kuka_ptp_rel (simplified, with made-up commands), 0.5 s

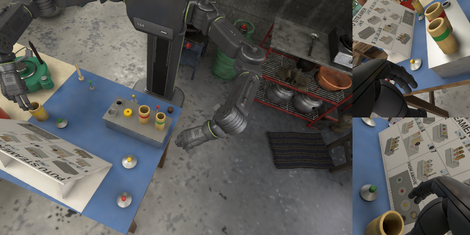R joints 84 50 -81 68 101 -59 -27, 644 -300 130, 0 0 -100, 77 64 0, 67, tips 12 -1 104, 20 79 106, 5 79 105, -8 34 56, -18 33 50. L joints 93 52 -92 63 122 -71 -60, 605 319 152, 0 1 -100, -42 91 0, 32, tips 13 -17 105, 20 -62 105, 5 -62 105, -8 -34 56, -18 -33 50. Torso joints 636. Base. Camera 929 285 805, -53 -5 -84, -30 94 14

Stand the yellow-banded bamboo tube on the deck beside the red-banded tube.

R: PTP_REL {A1 -0.03, A2 0.02, A3 0.03, A4 0.23, A5 -0.13, A6 0.04, A7 0.23}
R: GRIP(67.0)
L: GRIP(32.1)
